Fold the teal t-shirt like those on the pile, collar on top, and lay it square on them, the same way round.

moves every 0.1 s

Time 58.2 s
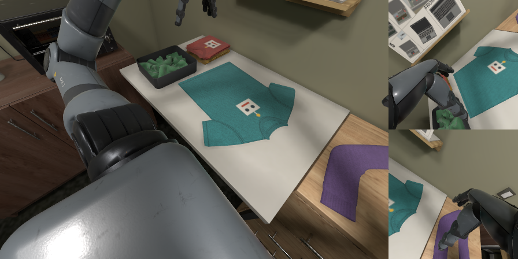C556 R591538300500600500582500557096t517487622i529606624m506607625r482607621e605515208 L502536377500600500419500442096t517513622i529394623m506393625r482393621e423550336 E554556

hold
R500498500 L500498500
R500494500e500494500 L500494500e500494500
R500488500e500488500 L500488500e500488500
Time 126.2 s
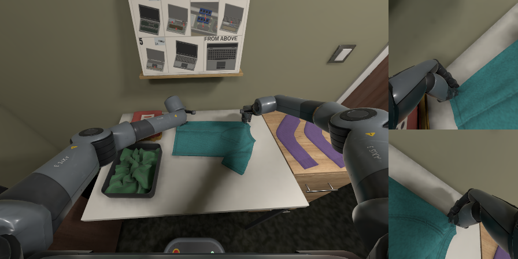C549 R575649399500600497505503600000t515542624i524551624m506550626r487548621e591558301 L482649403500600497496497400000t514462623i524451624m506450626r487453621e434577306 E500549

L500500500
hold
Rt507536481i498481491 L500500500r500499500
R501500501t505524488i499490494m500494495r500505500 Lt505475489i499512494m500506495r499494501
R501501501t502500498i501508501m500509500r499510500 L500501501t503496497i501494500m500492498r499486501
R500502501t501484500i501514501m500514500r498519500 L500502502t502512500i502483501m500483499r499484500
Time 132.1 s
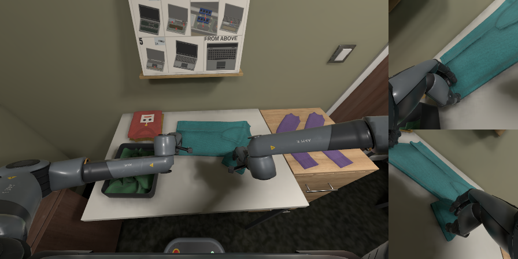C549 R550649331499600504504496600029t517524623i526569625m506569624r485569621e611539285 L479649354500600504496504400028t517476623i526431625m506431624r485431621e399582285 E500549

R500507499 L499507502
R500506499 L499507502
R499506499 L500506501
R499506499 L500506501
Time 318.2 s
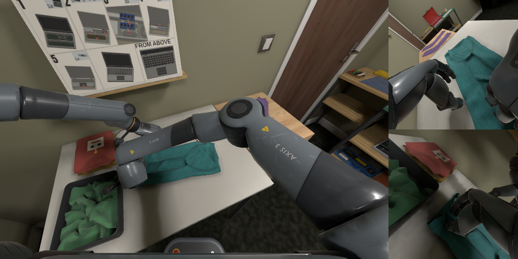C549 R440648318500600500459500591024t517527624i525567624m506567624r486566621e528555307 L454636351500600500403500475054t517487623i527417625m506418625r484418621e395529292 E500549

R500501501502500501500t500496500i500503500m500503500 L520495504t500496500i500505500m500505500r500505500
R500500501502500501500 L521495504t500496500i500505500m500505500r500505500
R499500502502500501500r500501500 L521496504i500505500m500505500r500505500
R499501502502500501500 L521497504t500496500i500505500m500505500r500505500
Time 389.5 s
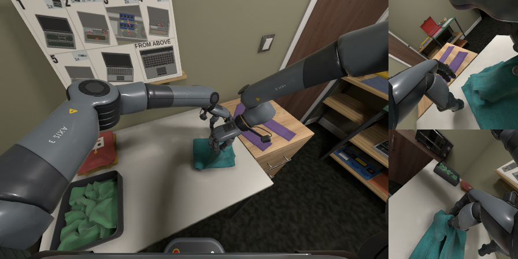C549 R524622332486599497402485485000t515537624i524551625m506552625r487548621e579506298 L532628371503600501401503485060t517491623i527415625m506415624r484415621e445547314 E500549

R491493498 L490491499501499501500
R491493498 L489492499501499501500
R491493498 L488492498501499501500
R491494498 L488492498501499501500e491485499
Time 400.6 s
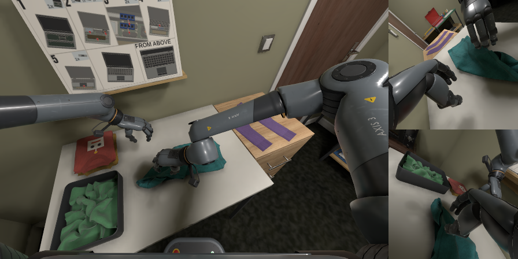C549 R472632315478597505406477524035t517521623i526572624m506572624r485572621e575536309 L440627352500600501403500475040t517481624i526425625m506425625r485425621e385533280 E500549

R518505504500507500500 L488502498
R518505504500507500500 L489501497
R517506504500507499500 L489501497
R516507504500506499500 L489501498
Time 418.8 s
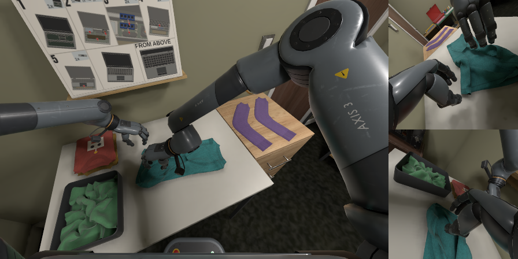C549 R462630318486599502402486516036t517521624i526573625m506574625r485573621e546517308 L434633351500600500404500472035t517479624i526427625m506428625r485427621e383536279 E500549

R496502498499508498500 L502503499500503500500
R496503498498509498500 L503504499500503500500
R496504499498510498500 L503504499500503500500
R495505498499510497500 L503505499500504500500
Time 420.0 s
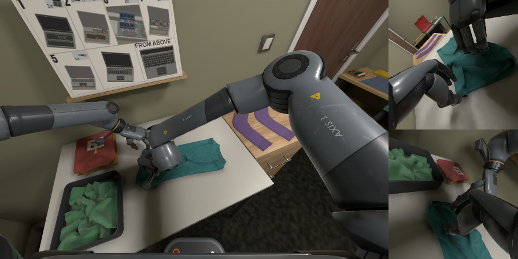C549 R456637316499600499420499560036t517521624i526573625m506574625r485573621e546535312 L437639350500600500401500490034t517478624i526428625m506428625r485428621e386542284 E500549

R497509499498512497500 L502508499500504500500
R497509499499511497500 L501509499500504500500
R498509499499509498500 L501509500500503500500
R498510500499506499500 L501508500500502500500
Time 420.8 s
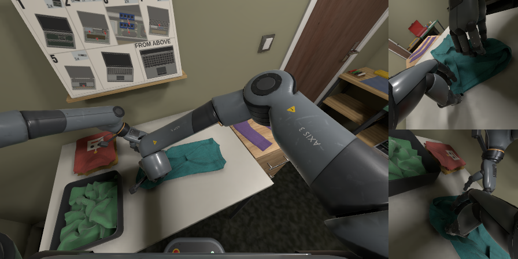C549 R455646316504600494438507578036t517521624i526573625m506574625r485573621e539543311 L438647350500600499400500499034t517478624i526428625m506428625r485428621e389547287 E500549

R500510500500502499500 L500506499501502501500
R500509500499503500500 L500506500
R501506500 L500504500
R501503500
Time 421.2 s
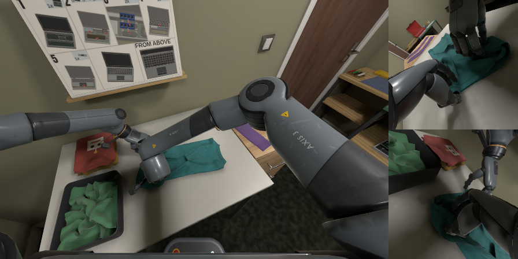C549 R455650315504600493441508580036t517521624i526573625m506574625r485573621e538546311 L438650350499600500400499501034t517478624i526428625m506428625r485428621e389549288 E500549

L500500500
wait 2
Rt500499499
Rt500504500i500497500m500496500r500497500 Lt500497500i500502500m500503500r500503500
Rt500506500i499495500m500494500r500495500 Lt500495500i500505500m500505500r500505500
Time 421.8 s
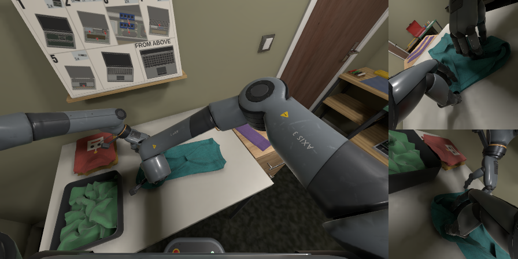C549 R455650315504600493440508580035t517521624i526572625m506573625r485573621e538546311 L438650350499600500400499501033t517478624i526428625m506428625r485428621e389549288 E500549

Rt500505500i499495500m500494500 L501500500t500495500m500505500r500505500
Rt500505500i499494500m500494500r500495500 Lt500495500i500505500m500505500r500505500
Rt500505500i499494500m500494500r500495500 Lt500495500i500505500m500505500r500505500
Ri499494500m500494500r500495500 Lt500495500i500505500m500505500r500505500
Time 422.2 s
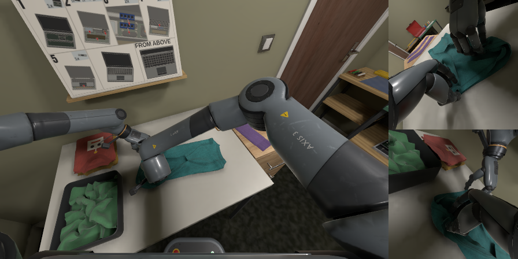C549 R455650316504600493440508580021t517528624i525565625m506565625r486566621e538546311 L439650350499600500400499501021t517472624i525434625m506435625r486435621e389549288 E500549

Rt500505500i499494500m500494500r500495500 Lt500495500i500505500m500505500r500505500
Rt500505500i499494500m500494500r500495500 Lt500495500i500505500m500505500r500505500
Rt500505500i499494500m500494500r500495500 Lt500495500i500505500m500505500r500505500
Rt500506499i499493499m500494499r500495500 Lt500495500i499505500m500506500r500505500
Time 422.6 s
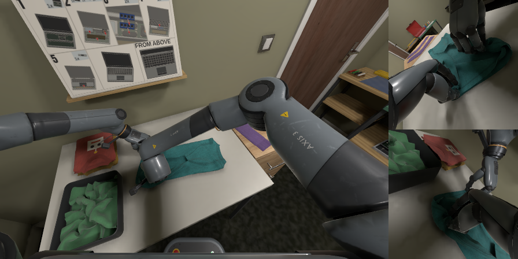C549 R455650316504600493440508580009t517533624i524558625m506557625r486560621e538546311 L439650350499600500400499501009t517466624i525440625m506441625r486441621e389549288 E500549

Rt500506499i499493499m500493499r500495500 Lt500494500i499506500m500506500r500505500
Rt500506500i499494500m500494500r500495500 Lt500494500i499506500m500506500r500505500
Ri500495500m500495500r500495500 Lt500494499i499507499m500506499r500506500
Rt500506500i499494499m500495500r500495500 Lt500492499i499508499m500507499r500506500
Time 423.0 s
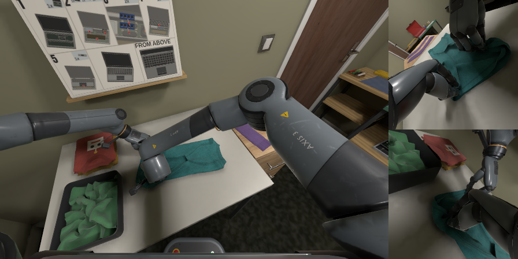C549 R455650316504600493440508580000t517536625i524553626m506551626r487554621e538546311 L439650350499600500400499501000t517463625i524445626m506447626r487447621e389549288 E500549

Ri500496499m500498499r501494500 Lt501490497i499506498m500503498r500505500
Rt502518494i499489496m500494497 Lt503475491i499514494m500507496
Rt504532487i498481492m500490495 Lt505463482i498522490m500511494
Rt506540479i498475488m500488493 Lt506460479i498525488m500513493
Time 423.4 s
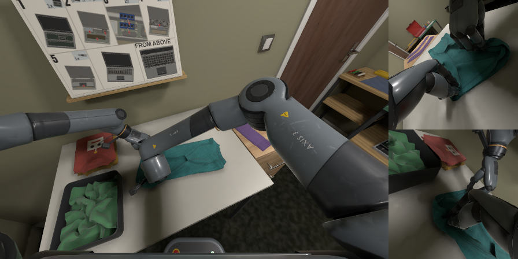C549 R455650316504600493440508580000t515539624i524552625m506546624r487548621e538546311 L439650350499600500400499501000t516461624i524446626m506448625r487452621e389549288 E500549

Rm500491495
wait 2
R500500499 L501500500
hold
L501500500
hold
L501500500
R501500499
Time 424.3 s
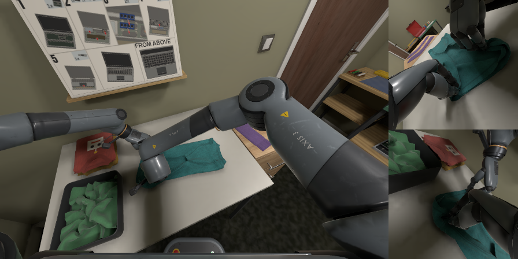C549 R455650315504600493440508580000t515540624i524552625m506546624r487548621e538546311 L439650350499600500400499501000t516460624i524446626m506448625r487452621e389549288 E500549

L501501500
L502501500
hold
hold
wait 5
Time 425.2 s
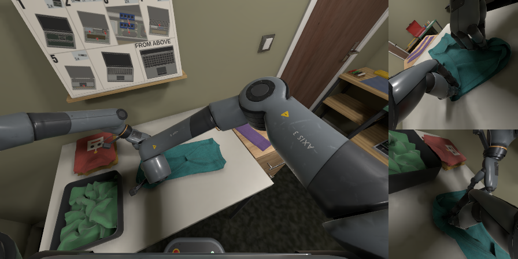C549 R455650315504600493440508580000t515540624i524552625m506546624r487548621e538546311 L440650350499600500400499501000t516460624i524446626m506448625r487452621e390549288 E500549

R500498499500499500500 L500498499
R499496499501498500500 L499496499
R499494498501497501500 L499494499500499500500
R499493498501496501500 L498493499e499493499
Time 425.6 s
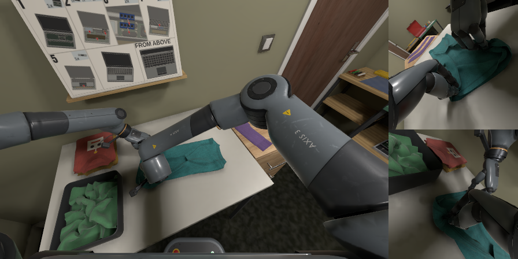C549 R455648315504600494438507578000t515540624i524552625m506546624r487548621e538545311 L439648349499600500400499500000t516460624i524446626m506448625r487452621e389548288 E500549

R498492499502496501500 L498493499500499500500
R498492498502495501500 L499493499500499499500
R498492497501495502500 L498492499500499499500
R497491498501495502500 L497491499500499500500
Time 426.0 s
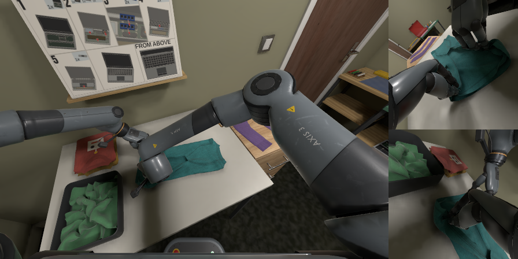C549 R454645314502600496432504573000t515540624i524552625m506546624r487548621e539542311 L438645349500600500400500498000t516460624i524446626m506448625r487452621e388546286 E500549

R498491498501495501500 L498491499500499500500
R498492499502496501500 L499492499500499500500
R498492498502496501500 L498493499500498500500
R498493498501496501500 L498494499
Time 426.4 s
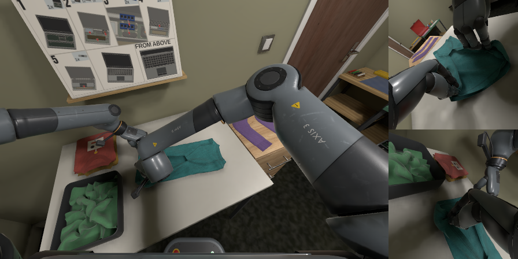C549 R452642313501600499427501569000t515540624i524552625m506546624r487548621e540540312 L437642349500600500400500496000t516460624i524446626m506448625r487452621e386544285 E500549

R498494498501497501500 L499494499
R499495499501497501500 L499495499
hold
R500499500 L500499500
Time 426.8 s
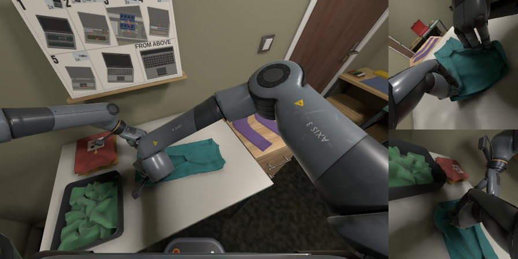C549 R452640313500600500425500566000t515540624i524552625m506546624r487548621e540538312 L437641348500600500400500496000t516460624i524446626m506448625r487452621e386543284 E500549

hold
hold
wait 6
R500499499500497501500 L499499500500499500500
R499498497500495501500 L499499500500498500500
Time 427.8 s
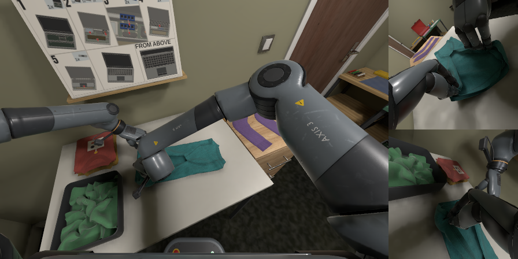C549 R452640313499600500424499565000t515540624i524552625m506546624r487548621e541538312 L437640348500600500400500495000t516460624i524446626m506448625r487452621e386543284 E500549

R498498496501493501500 L499498500500498500500
R498498496501492502500 L499498500501498500500
R498497496500491502500 L498498500501497501500
R498497495501490502500 L498498500501497501500
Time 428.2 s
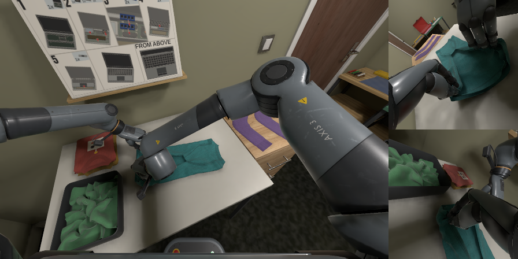C549 R451639311496600501416496554000t515540624i524552625m506546624r487548621e541537312 L436640349499600501400499491000t516460624i524446626m506448625r487452621e385542282 E500549

R498497495501490503500 L498498500501497500500
R498497495501489503500 L498498500501497500500
R497496495501488502500 L499498500501497500500
R497496494501489502500 L498498500501497500500
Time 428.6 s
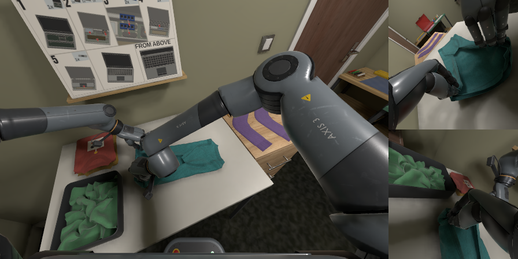C549 R450638309493600502409493541000t515540624i524552625m506546624r487548621e542534311 L436639349499600502401499487000t516460624i524446626m506448625r487452621e384540281 E500549

R497497494501489502500 L497498500501497500500
R498497495501489502500 L498498500501497500500
R497497495501489503500 L499498500501497500500
R498497495500490503500 L499499500501497500500
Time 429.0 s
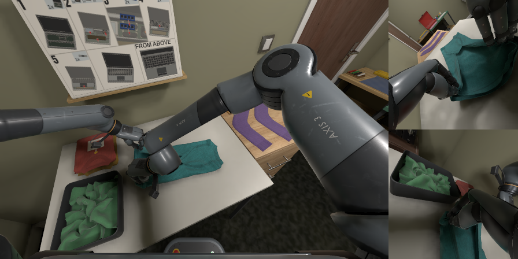C549 R448637307489599502404489525000t515540624i524552625m506546624r487548621e541531311 L435638349499600504402500483000t516460624i524446626m506448625r487452621e383540279 E500549

R498497496500491502500 L498498500501497500500
R498497496501492501500
R498498496501493501500 L499498500501498500500
R498498496501494501500 L499499500
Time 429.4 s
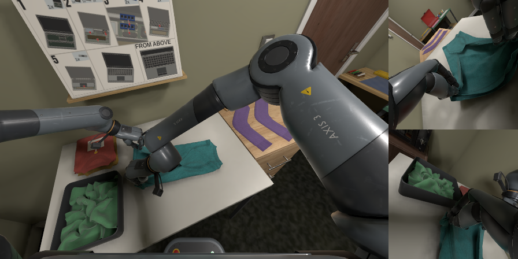C549 R447635305486599501402486512000t514540624i524551625m506546624r487548621e538527309 L434638349499600505402500479000t516460624i524446626m506448625r487452621e383539278 E500549

R499499499500496501500 L499499500500499500500
hold
R501500500
hold
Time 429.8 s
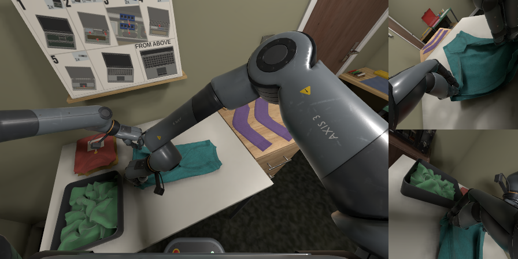C549 R447635304486599501401486509000t514540624i524551625m506546624r487548621e537526309 L434637349499600505402500478000t516460624i524446626m506448625r487452621e382539278 E500549

hold
hold
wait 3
R498500503
R497500506501499501500 L500501500
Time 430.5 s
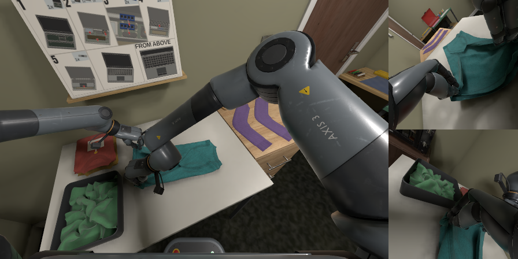C549 R447635305485599501402485509000t514540624i524551625m506546624r487548621e536526309 L434637349499600505402500478000t516460624i524446626m506448625r487452621e382539278 E500549

R496500508501498501500
R496500509500498501500 L500501501499501500500
R495501510500498501500 L500501501
R495502511500498501500
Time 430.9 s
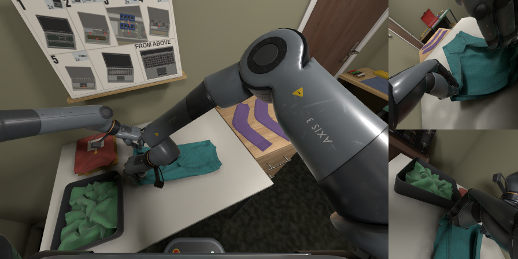C549 R445636309484599501402484506000t514540624i524551625m506546624r487548621e533525308 L434638349499600504402500479000t516460624i524446626m506448625r487452621e383539279 E500549

R495503511500498501500 L499501500499500500500
R495503511500498502500 L499501501e503499505
R496503510501497502500 L499501501
R496504510 L500501501499501500500
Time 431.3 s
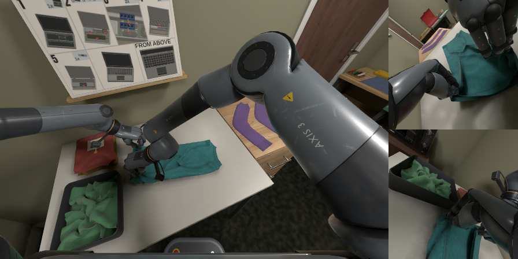C549 R443637314482598501402482502000t514540624i524551625m506546624r487548621e529526306 L433638350499600503402499479000t516460624i524446626m506448625r487452621e383538280 E500549

R496505510502498502500 L500502500
R495507509502498502500
R496508509502499502500 L499501500499500500500
R497509508502499502500 L499501501
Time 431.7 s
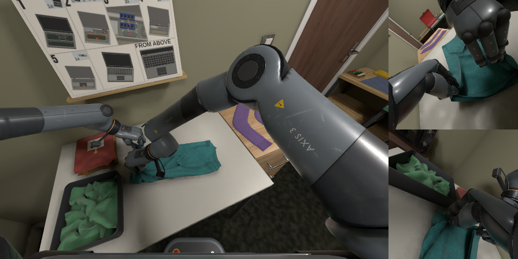C549 R441640318479598503402479500000t514540624i524551625m506546624r487548621e528530307 L433639350499600501402499480000t516460624i524446626m506448625r487452621e384539280 E500549

R497509507502499502500 L500501501499501500500
R497510507502498502500 L500501501
R497510506 L499501500
R497509505501499502500 L499501500
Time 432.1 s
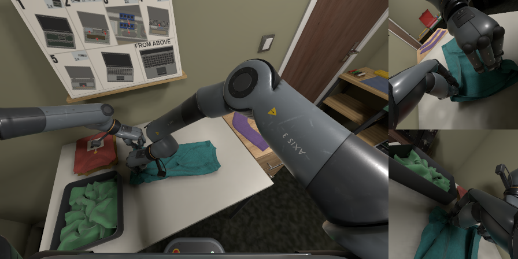C549 R439644321477597504403477497000t514540624i524551625m506546624r487548621e528536308 L433639350499600501402499481000t516460624i524446626m506448625r487452621e384540281 E500549

R498508504502499502500 L499501500499500499500
R499507503
hold
R500501501
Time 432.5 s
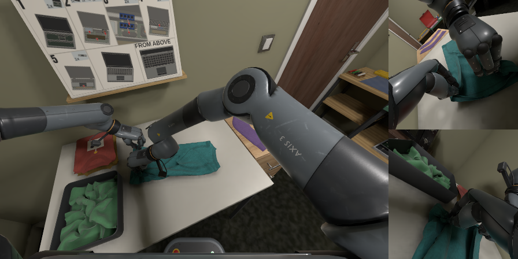C549 R439647322475597506403475496000t514540624i524551625m506546624r487548621e528540308 L432640350500600500402500481000t516460624i524446626m506448625r487452621e384541281 E500549

R500500500
hold
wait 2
R500500500500500501500t507532484i498479490m500494496r500502500
R500500500500500503500t504514493i500495497m500506499r499508500
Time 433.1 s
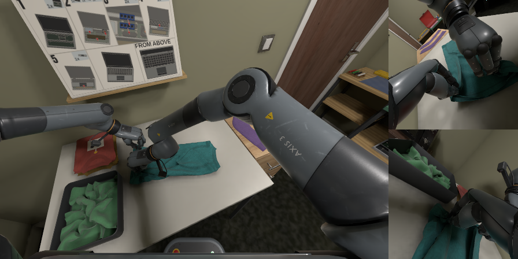C549 R439647322475597506403475496000t514540624i524551625m506546624r487548621e529540308 L433640350500600500402500481000t516460624i524446626m506448625r487452621e384541281 E500549

R500500500500501504500t503492499i501512500m500514500r498518500
R500500500500501504500t502482500i502517499m500521501r498522501
R500500500500501503500t502479501i502517499m500516502r499514500
R499499500500501503500t501487501i501511500m500511501
